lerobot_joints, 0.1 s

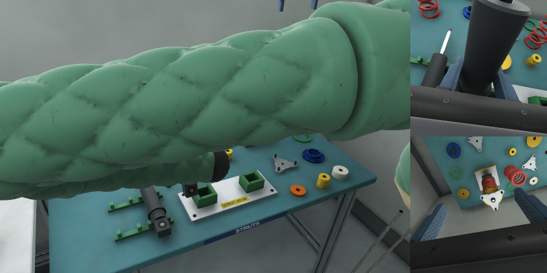R joints 85 25 -69 102 -91 109 -105, 742 7 565, 0 0 -100, 0 100 0, 110. L joints 52 82 -101 134 -18 -58 106, 551 431 188, 83 9 -55, 10 -99 0, 45. Torso joints 814. Camera -136 605 744, 79 -27 -55, -31 -95 2
{"right_j1.pos": 85.1, "right_j2.pos": 25.5, "right_j3.pos": -69.0, "right_j4.pos": 101.5, "right_j5.pos": -91.0, "right_j6.pos": 109.2, "right_j7.pos": -105.0, "right_grip.pos": 100, "left_j1.pos": 52.5, "left_j2.pos": 82.4, "left_j3.pos": -101.3, "left_j4.pos": 133.5, "left_j5.pos": -18.2, "left_j6.pos": -58.1, "left_j7.pos": 105.7, "left_grip.pos": 41, "t1.pos": 814.2}

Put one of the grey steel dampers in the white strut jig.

{"right_j1.pos": 85.0, "right_j2.pos": 25.5, "right_j3.pos": -69.0, "right_j4.pos": 101.6, "right_j5.pos": -91.1, "right_j6.pos": 109.1, "right_j7.pos": -105.0, "right_grip.pos": 100, "left_j1.pos": 51.3, "left_j2.pos": 78.0, "left_j3.pos": -104.6, "left_j4.pos": 133.4, "left_j5.pos": -32.0, "left_j6.pos": -66.7, "left_j7.pos": 112.5, "left_grip.pos": 32, "t1.pos": 815.9}
